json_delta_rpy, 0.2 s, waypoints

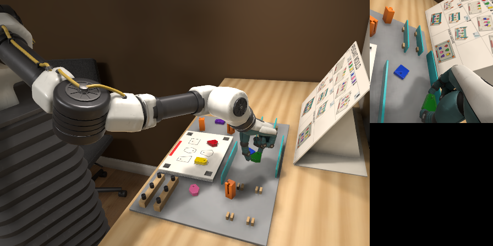R 402 -631 79, 0 -1 -100, 98 -22 0, 18, tips 15 23 124, 15 69 126, 7 44 67, -9 40 60, -21 40 54. Base. Camera -174 -955 559, 61 62 -49, 67 -74 -10

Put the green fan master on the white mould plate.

{"arm": {"position": {"x": -5.4, "y": 28.5, "z": 11.8}, "rotation": {"roll": 0.5, "pitch": 0.1, "yaw": 18.0}, "grip": 0.03, "thumb": {"thumb_x": 0.0, "thumb_y": 9.5, "thumb_z": -2.0}, "index": {"index_x": 1.0, "index_y": -10.0, "index_z": -2.0}, "middle": {"middle_x": 0.0, "middle_y": 0.5, "middle_z": -2.0}, "ring": {"ring_x": -1.0, "ring_y": 1.0, "ring_z": -1.5}, "little": {"little_x": 0.0, "little_y": 1.1, "little_z": -1.0}}, "base": {"forward": 0.1, "left": 0.0, "turn_left": 0.0}}
